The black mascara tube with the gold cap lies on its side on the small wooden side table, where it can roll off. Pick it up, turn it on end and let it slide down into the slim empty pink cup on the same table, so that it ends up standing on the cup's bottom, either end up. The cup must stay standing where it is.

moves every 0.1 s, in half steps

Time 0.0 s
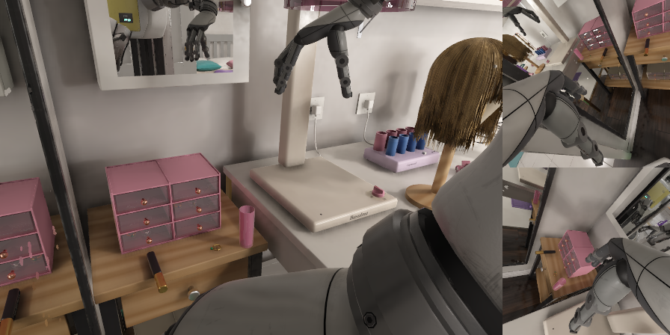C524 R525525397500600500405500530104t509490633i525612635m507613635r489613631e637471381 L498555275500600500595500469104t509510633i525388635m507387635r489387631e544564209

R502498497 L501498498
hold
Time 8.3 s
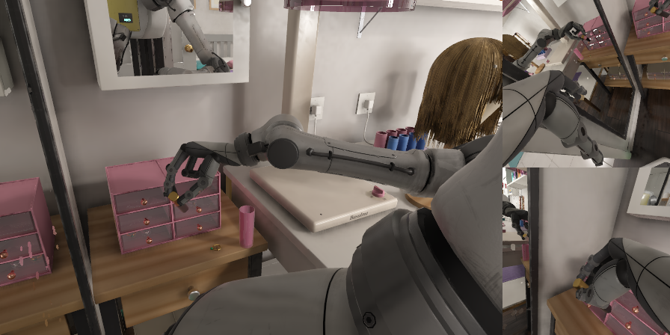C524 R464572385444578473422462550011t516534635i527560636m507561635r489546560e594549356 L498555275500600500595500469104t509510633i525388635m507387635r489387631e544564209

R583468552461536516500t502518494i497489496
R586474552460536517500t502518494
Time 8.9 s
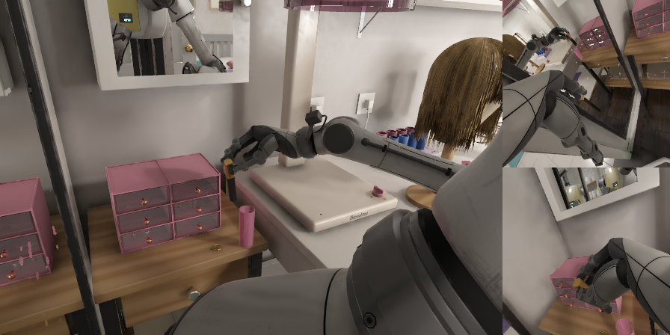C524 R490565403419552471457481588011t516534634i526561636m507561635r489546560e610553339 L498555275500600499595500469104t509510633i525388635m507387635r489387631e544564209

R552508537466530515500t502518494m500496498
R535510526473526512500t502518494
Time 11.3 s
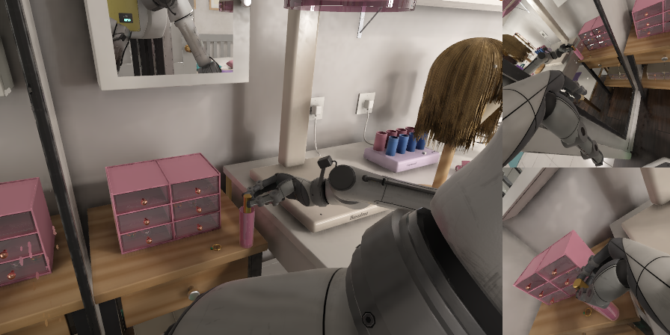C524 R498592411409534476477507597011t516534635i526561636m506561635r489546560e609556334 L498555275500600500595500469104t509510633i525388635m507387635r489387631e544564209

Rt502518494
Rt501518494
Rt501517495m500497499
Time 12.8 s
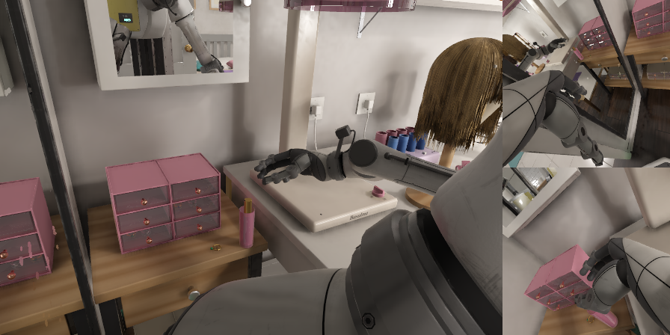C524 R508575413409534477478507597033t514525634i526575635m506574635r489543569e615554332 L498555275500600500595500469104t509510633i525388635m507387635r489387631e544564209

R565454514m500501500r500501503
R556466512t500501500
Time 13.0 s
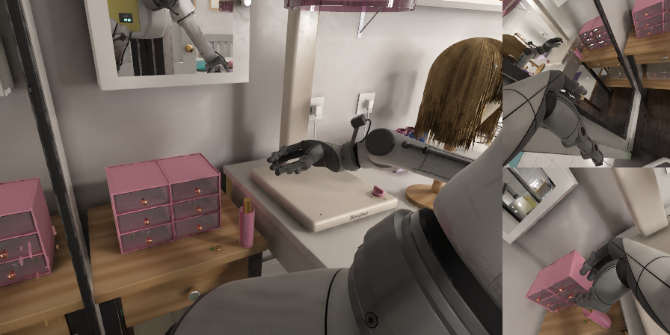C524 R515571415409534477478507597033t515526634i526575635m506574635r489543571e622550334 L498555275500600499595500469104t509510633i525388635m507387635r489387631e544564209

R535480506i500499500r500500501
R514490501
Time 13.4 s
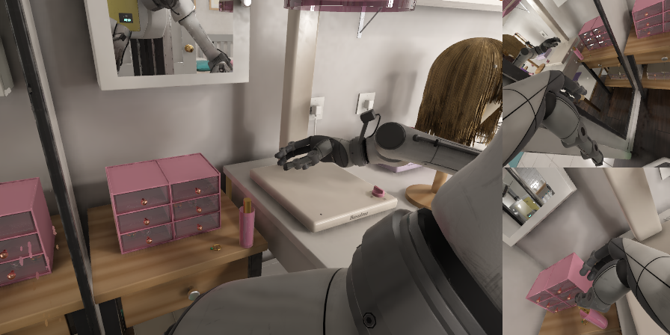C524 R518569415409534476477507597032t515526634i526574635m506575635r489543572e627547335 L498555275500600500595500469104t509510633i525388635m507387635r489387631e544564209

hold
R501498498
hold
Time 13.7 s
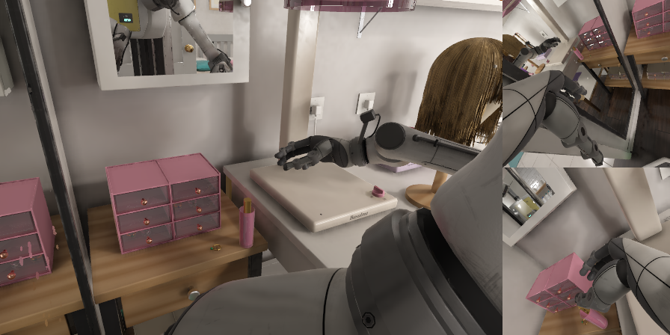C524 R518569415409534476477507597032t515526634i526574635m506575635r489543572e627547335 L498555275500600499595500469104t509510633i525388635m507387635r489387631e544564209

hold
hold
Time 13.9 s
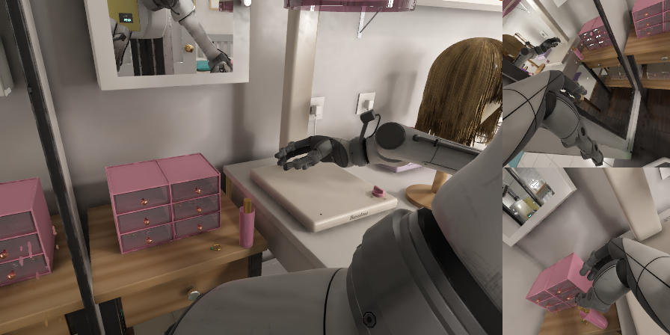C524 R518569416409534476477507597032t515526634i526574635m506575635r489543572e627547335 L498555275500600499595500469104t509510633i525388635m507387635r489387631e544564209

hold
hold
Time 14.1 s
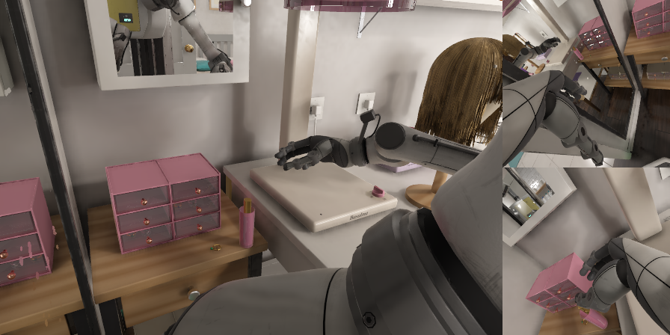C524 R518569416409534476477507597032t515526634i526574635m506575635r489543572e627547335 L498555275500600499595500469104t509510633i525388635m507387635r489387631e544564209

hold
hold
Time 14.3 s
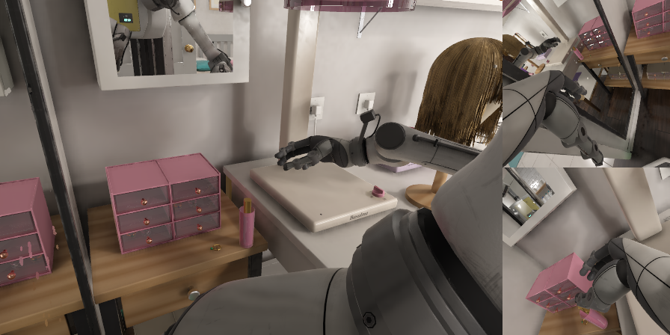C524 R518569416409534476477507597032t515526634i526574635m506575635r489543572e627547335 L498555275500600499595500469104t509510633i525388635m507387635r489387631e544564209

hold
hold
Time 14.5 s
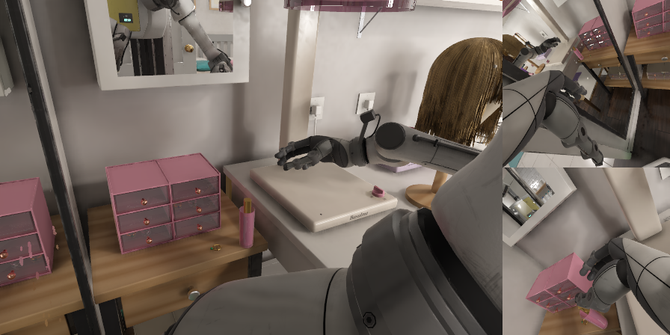C524 R518569416409534476477507597032t515526634i526574635m506575635r489543572e627547335 L498555275500600499595500469104t509510633i525388635m507387635r489387631e544564209

hold
hold
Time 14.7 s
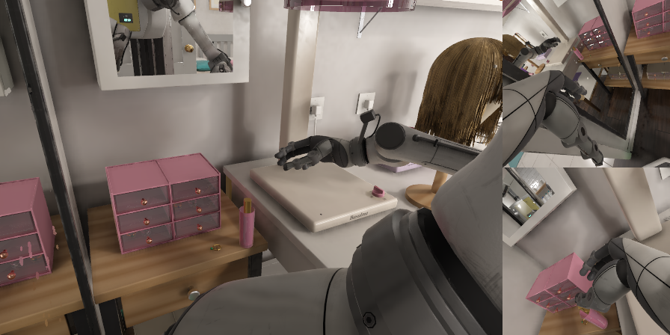C524 R518569416409534476477507597032t515526634i526574635m506575635r489543572e627547335 L498555275500600499595500469104t509510633i525388635m507387635r489387631e544564209

done
